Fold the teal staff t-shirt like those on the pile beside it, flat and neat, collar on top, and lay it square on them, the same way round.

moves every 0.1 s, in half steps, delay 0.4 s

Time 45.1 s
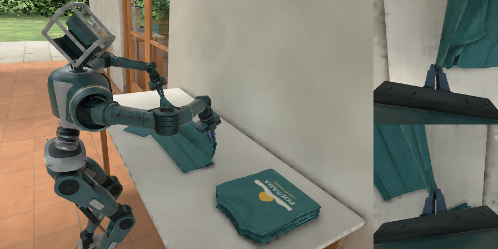C526 R539651521531594516583465543005e486590446 L465651659532593517417536457006e372591655

R530538515 L530540515499500502500
R528538515500500500500 L528538515
R526536516 L527534512
R524532515 L525532513
R523530512 L523530512
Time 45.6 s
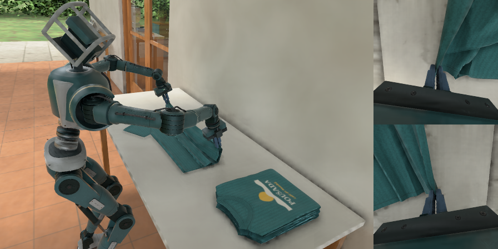C526 R548663525530594516583466544005e490595456 L474663664531594516417534457006e383595654

R521528511 L522528510
R519526511 L520524509
R516518509 L516518507
R507508503500500500500 L507508505
hold
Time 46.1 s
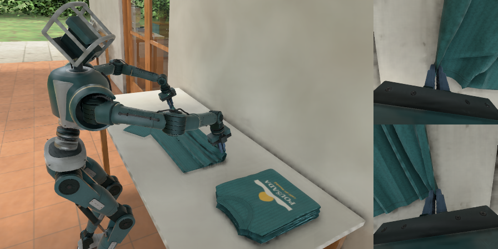C526 R554672529530594516583466544005e492600464 L481672667530594516416534457006e391600650

hold
L500500500
hold
R500500500
hold
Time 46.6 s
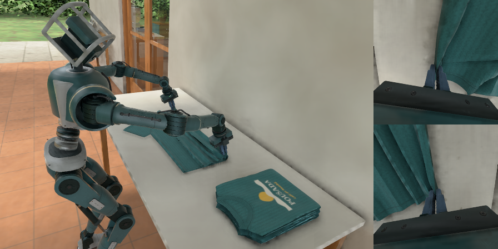C526 R557675530531594516583466544005e492603469 L483675669530594516416534457006e395603649

hold
R496492498 L496492498
R491484496 L493484497
R488474493 L489474495
R488472493 L488470493
R486468492 L485466494
R484464491 L484466493e478474510
R483462488 L484462493
R482460490 L482460492
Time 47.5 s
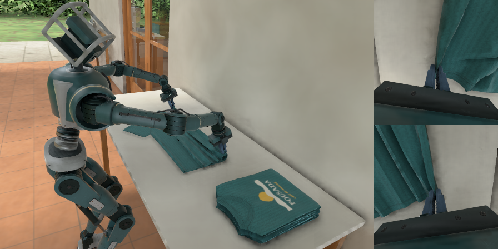C526 R555672530531594516583466544005e492601466 L482672668530594516416534457006e393601650

R481458489e494472478 L482456490
R481456489e493468477 L482456490
R481454489 L481454489
R481454489 L480456491
R481454489 L480454491
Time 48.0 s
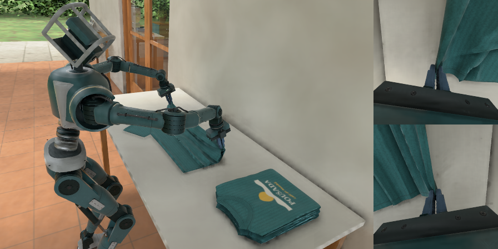C526 R551663527531594516583466543005e491597460 L478662666530594516417534457006e388596652

R481454489 L480454491
R481454489 L481454489
R481454487 L482454490
R483456488498500499500 L482456492
R484458491 L482458492
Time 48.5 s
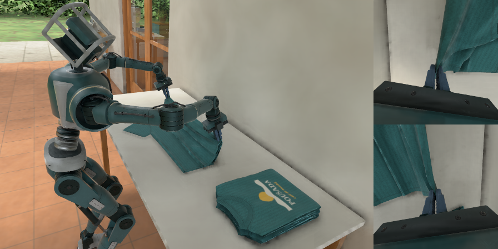C526 R546651525530594516583466543005e489590454 L473650663530594516417534457006e381591654

R484460491 L484460493
R484460491 L486462492e485480500
R485464494 L485464494
R488468493 L487466494
R490472493 L489472495
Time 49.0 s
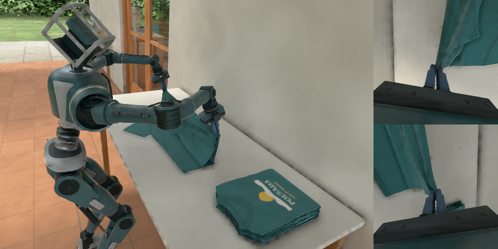C526 R541639522531594516583466544005e487586449 L468639660530594516417534457006e376587654

R492476494 L490476493
R495484498 L493484497
hold
hold
R500500500
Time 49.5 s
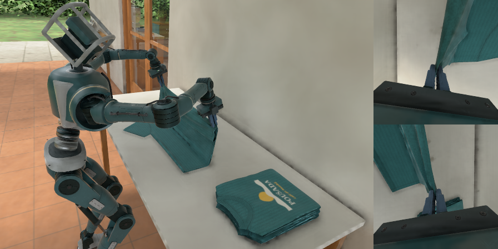C526 R538629520530594516583466543005e485583446 L464629659530594515417534456006e373584654

hold
hold
hold
hold
hold
hold
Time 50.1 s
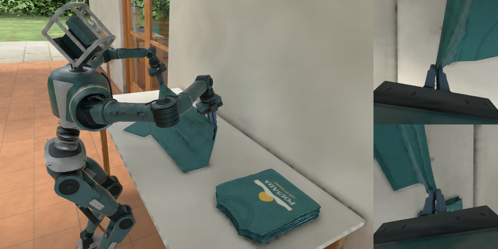C526 R537627520530594516583466543005e485582446 L464627658530594515417534456006e372583654

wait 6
R507504503 L507504503501500498500
R512510507501500498500 L515508506
R518514510 L518512510503500499500
R520514509501500498500 L519512511503500497500
R521514511502500496500 L521514511
R521516511 L521516511502500496500
R523518512502500496500 L523518512
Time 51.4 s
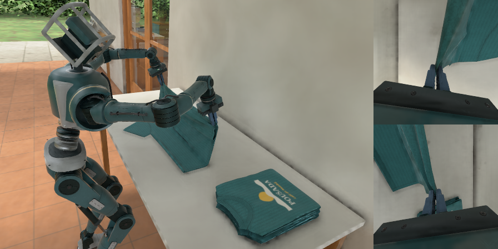C526 R538628521531594516583465543005e485582447 L465628659531594516417535457006e373584654

R523518512 L526520511502500496500
R525520513502500496500 L527522512
R527522514502500496500 L528522515502498496500
R527522514502500496500 L528522515502500496500
R526524516503500497500 L527522514502500496500
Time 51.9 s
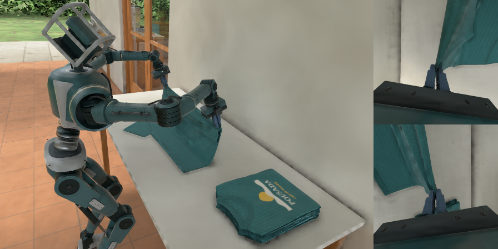C526 R544633523533593517582463543005e487584451 L471632662533593517418537457006e377585654

R527524514504500495500 L528524515502500496500
R528526515 L528526515502500495500e522506494
R528528517502500496500e507504525 L528528515502500495500
R528528517502500495500e506504522 L528528517
R527526514502500495500e506514520 L528530515502500496500
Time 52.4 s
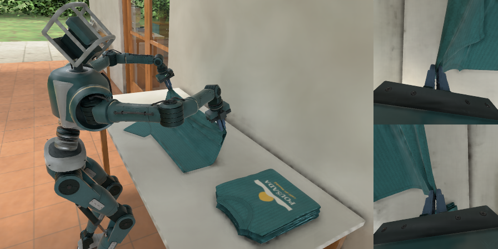C526 R551639527535592518581460543005e489587456 L478638666535592519419540458006e383588653

R527530514502500496500e506518522 L528528515502500495500
R528530515502500495500 L528530515502500495500
R528530515502500495500 L528530515502500495500
R527530514504500495500 L529532513503500493500
R527532514505500493500 L528532515505500493500
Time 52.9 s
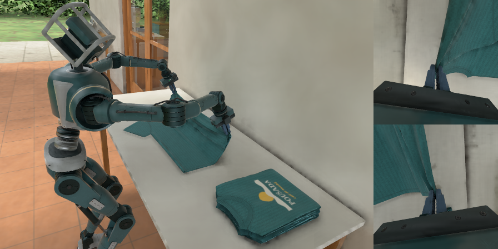C526 R558646531539590520580456542005e491590461 L486646670539590520420544458006e390591651

R527532514503500493500 L527532514505500493500
R525534513503500493500 L525532513502498495500
R522534514503500493500 L525532513502498495500
R523532512502500495500 L525532513503500493500
R523532512502500495500 L523532512503500493500
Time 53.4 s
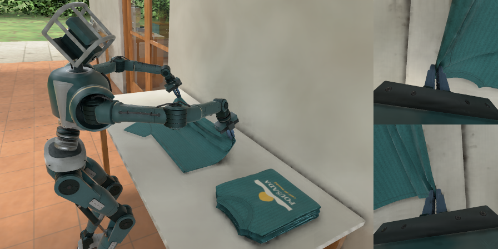C526 R565654535543587523577451541005e492595468 L493654674543587523423549460006e396596649

R521530511504502495500 L521532511502500495500
R519532511504500495500 L521532511502500495500
R519530511502500495500 L519530511502500495500
R518530508502500495500 L518530510502500495500
R516528509 L516528509
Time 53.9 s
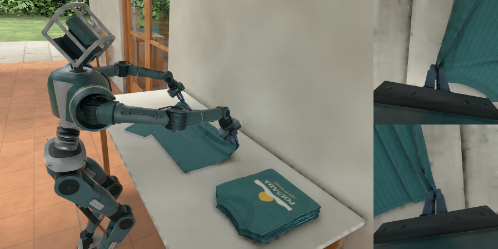C526 R572663538548584525574446540005e493601474 L500663677548584525426554461006e402602645

R515528506502500496500 L516528509
R513526510 L514528508503498499500
R514524508502500496500 L513526506502498496500
R510524507 L511524505502500496500
R509522504 L511520505
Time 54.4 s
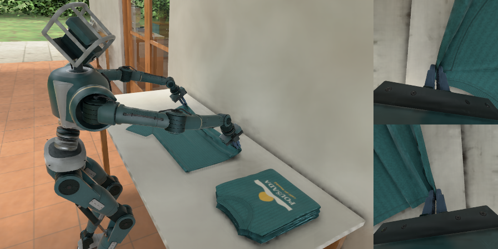C526 R577671540551582527572442538005e492607481 L505671680552581526428558462006e408609641

R509518504503502499500 L509518504501500498500
R505510502 L505512502
R502504501501500498500
hold
hold
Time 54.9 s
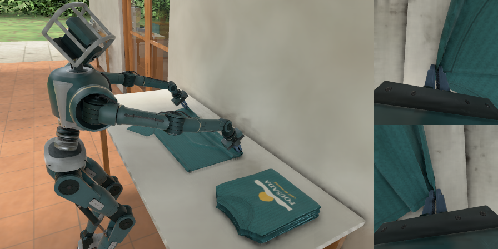C526 R580677542553580528571441538005e490612488 L508677682553580528429560463006e414614634

hold
hold
R500500500500500500503 L500498500500500500503
R500498500500500500509 L502498501500500500509
L501498503
R502498501499500502508 L500498500500500500507
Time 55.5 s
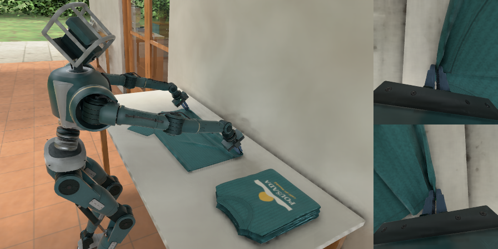C526 R581678543554580528570439537005e490614490 L509678682553580528429560463006e415615632

R501498503 L500498500
R501496503500500500503 L502496501500500500503
R505484502501500498500 L505486502
R509472504501500498503 L509472504501500498504
R509462504501500498500 L511462505
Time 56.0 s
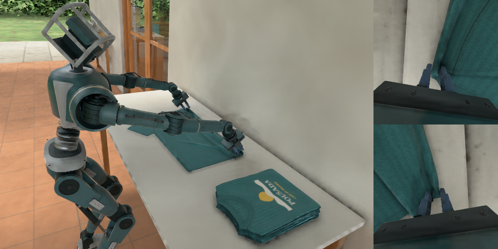C526 R581678543553580528571440537022e490614490 L509678682553580528429560463022e416615632

R507456503501500498500 L507456503501500498500
R504450500500500500500 L504448502
R498444499499500502500 L498444499499500502500
R494442499498500504500 L495444498498500504500e489460519
R492446494496500505505 L491446496498500505505
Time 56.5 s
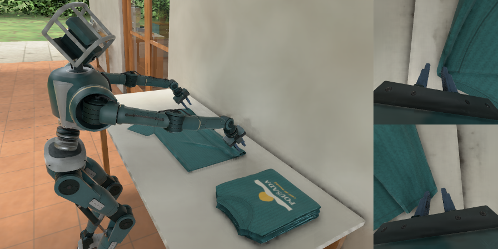C526 R582672544554579528570439537028e490611491 L511672683554579528430561463028e417613632

R485458494495500507500 L486456492497500507500
R481468489496500509500 L480468485496502509500
R472474485494500513500 L473472477495502511500
R461474480493500512503 L462474468493500512503
R450476476493498512500 L450474459492500514500
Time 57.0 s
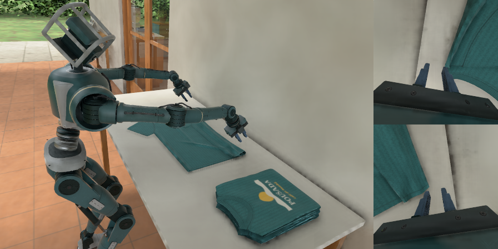C526 R581658543552581527572442538032e492603487 L509657682552581527428559462034e413604637

R443478471493500512503 L443478451494500515503
R438480468492500514500 L437480444494500515500e448466529
R434482467492500514503 L432482440494500515503
R430486465494500515500 L429486438492500514500
R430490465494500515503 L429490438492500514500
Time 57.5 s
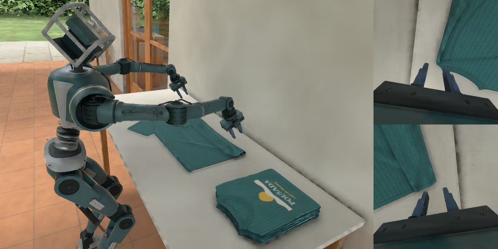C526 R571651538543587522577452541039e493596478 L500651674543588522422548459039e405597644

R434494467492500514500e492484459 L432494440492502514500
R439496469492500514500e491484466 L435498443494502515500
R443500471494498515500e490488467 L437500449494500515500
R447502470494500513500 L441502450493500512506
R449502471493500512500 L442504453493500512500e471490507
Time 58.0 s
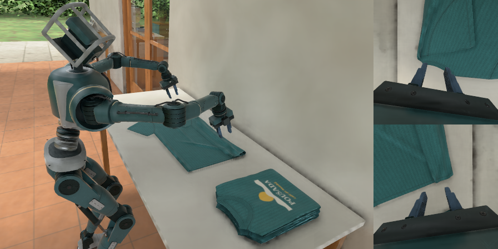C526 R553647530532593516583464543045e491591463 L482647658532593517418536456042e391590651

R450502474493500512500 L444502454493500512500
R452504475494500513500 L444502454494500513497
R452506475494500513500 L445504456494500513500
R454504475493500510500 L447506457493500510500
R456504476493500510500 L448506460493500510500
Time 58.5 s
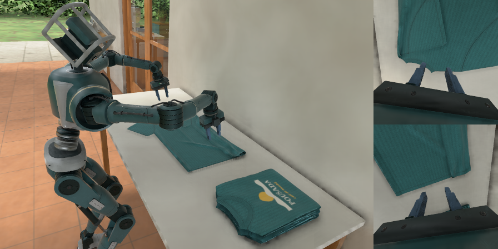C526 R538647522521597511586476545045e488588454 L465647645521597511414524455048e381588653

R459506478495500511500 L450508460495500511500
R461508479496500509500 L451508463495500511500
R463510479494500508500 L453510464494500508500e484500502
R465510480494500508500 L455510467494500508500e484496502
R469510482496500509500 L461510470496500509500
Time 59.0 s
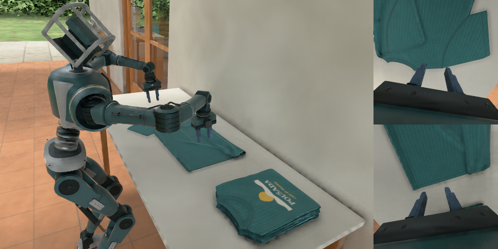C526 R526648516511599506588488546045e486588447 L451648633511599506412513454046e375588655

R472512483497500507500 L465510471496500509500
R473510486497500507500 L466510474497500507500
R477508488 L470510478498500505500
R486506492498500504500 L481506487
hold
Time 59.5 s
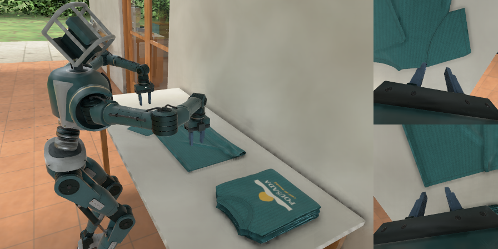C526 R517651511503600502589496546045e484589443 L439651624503600502412504453046e371588655

hold
hold
hold
hold
hold
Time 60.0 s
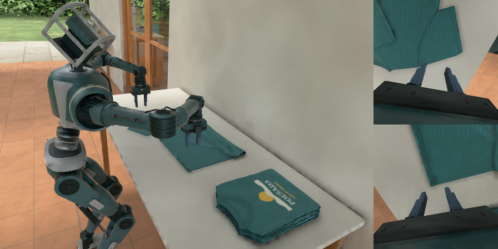C526 R513653508500600500589500546045e483590441 L434652620500600500412500453046e369589656

L503500499
hold
L500500500
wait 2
R500504500 L497504492
R498510499 L493510486
R496516498 L490516478
R495520496 L488520473
R495526496 L485526469
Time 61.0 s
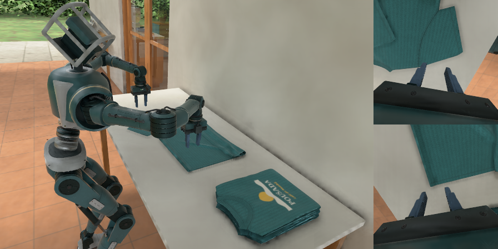C526 R513652509500600500589500546045e483590441 L435652620500600500412500453046e369589656

R495532496 L484532467
R495536496 L484536467
R495538496 L484538467
R495542496 L484542471
R495544498e503508503 L487544475e513512499
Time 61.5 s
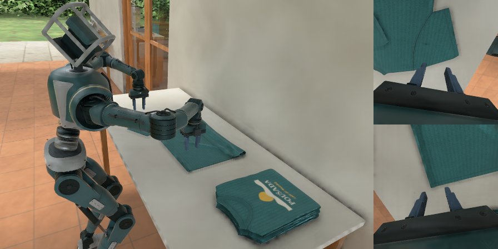C526 R512657508500600500589500546045e483591440 L432657614500600500412500453046e370590656

R496544498 L490544478
R500544500 L492544483
R500544500 L494544489
R500542500 L497542492
R500536500 L498538495
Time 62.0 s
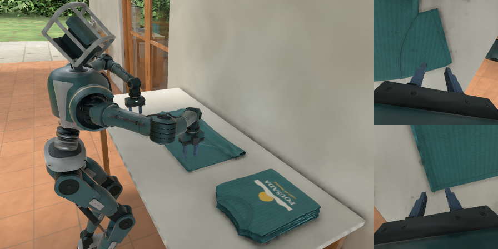C526 R510668507500600500589500546045e483595440 L427668606500600500412500453046e374594655

R500534500 L500534496
R500526500 L499526497
R500520500 L498520499
L500510500
hold
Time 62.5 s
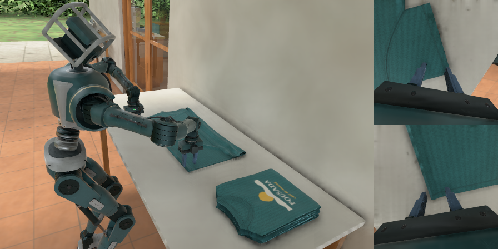C526 R510679507500600500589500547045e484598442 L426679603500600501412500453046e378600655

hold
hold
R500502500500500500494 L500504500498500499490
L500502500498500499490
hold
R500502500500500500497 L501502503502500501503
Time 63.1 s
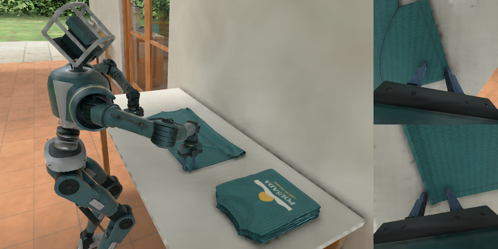C526 R510683507500600500588500547045e484600443 L426683603500600500411500454045e379602654

hold
hold
hold
R500502500499500502494 L499502502501500498490
L499502502501500498490
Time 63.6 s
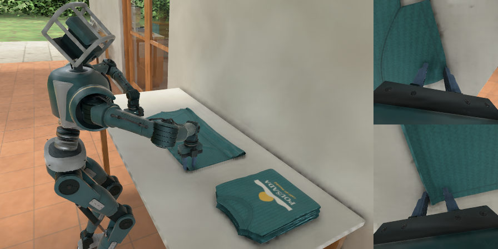C526 R510683507500600500589500547036e484600443 L426683603500600500411500454039e379602654

L499502502500500500500
L500502500500500500503
R500502500500500500493 L500502500500500500495
L498502499500500500490
R498502499 L500502500500500500497
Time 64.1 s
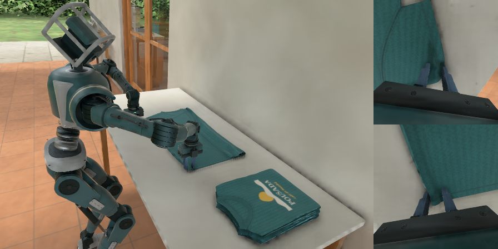C526 R510683507500600500589500547030e485600443 L426683603500600500411500454029e378602654

L499502502500500500504
hold
hold
R500502500500500500494 L500502500500500500490
L500502500500500500490
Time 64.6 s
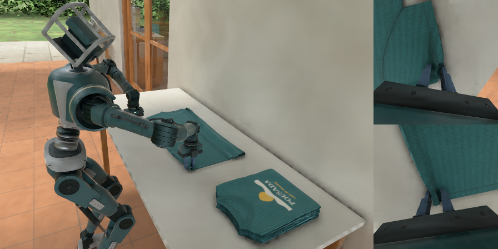C526 R510683507500600500589500547024e484600443 L426683603500600500411500454026e378602654

L500502500500500500496
L499502502502500501503
R500500500499500502493 L497502501501500503493
L498502499499500502490
L500502500500500500495
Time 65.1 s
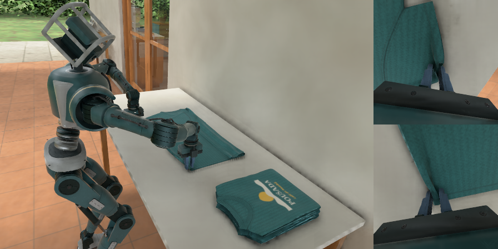C526 R510683507500600500589500547018e484600443 L426683603501600500411501454016e378602655

R500502500 L499502502500500500504
hold
hold
R500502500500500500496 L500502500500500500493
L500502500500500500493
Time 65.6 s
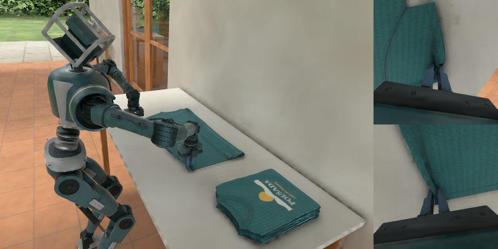C526 R510683507500600500589500547011e485600443 L426683603500600500411500454013e378602654

hold
L499502502500500500504
L499502502500500500495
hold
hold
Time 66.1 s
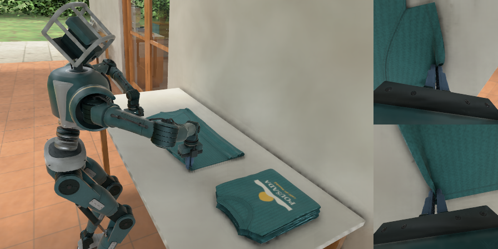C526 R510683507500600500589500547007e485600443 L426683603500600500411500454004e378602654

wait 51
R498496499 L496498498
R495492496 L493492497498500504500
R492486494500500500495 L489484495
R490482493 L487480494498500505500
R486480492 L484478491498500505500
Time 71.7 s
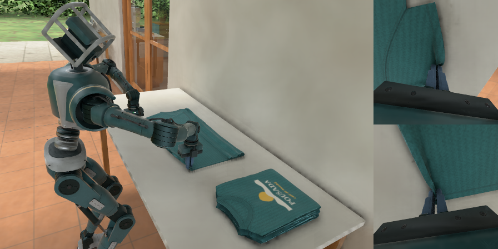C526 R510683507500600500589500547007e484600443 L426683603500600500411500454003e378602655

R483480488 L482476490497500507500e497482503
R480482487 L478478490496500509500
R476486485498500499500 L474482489496500509500
R473488486 L473486486496500509500
R472490485 L472486485496500509500
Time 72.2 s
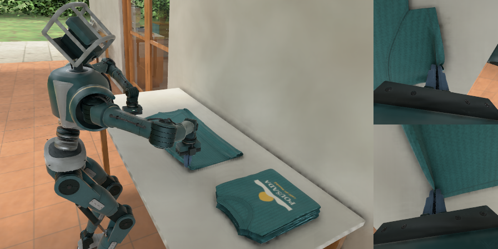C526 R507679505500600500588500547003e483599440 L423678601497600498411496454003e377600655

R470490483 L470486485495500511500
R470492483e486492477 L470488485495500511500
R470494483 L470492485496500509500
R470496485 L470494485496500509500
R472498483 L473496486495500507500
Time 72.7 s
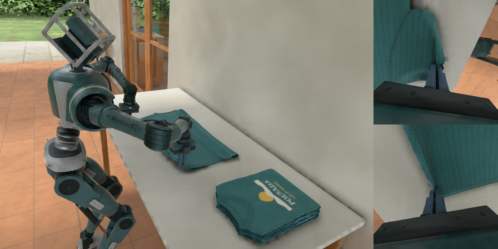C526 R500675501500600500588500547003e480598434 L416673597488599494412487454003e375598655

R475498487 L477496488495500507500
R481498489 L480498491498500505500
R486500492 L485500494498500504500
hold
hold
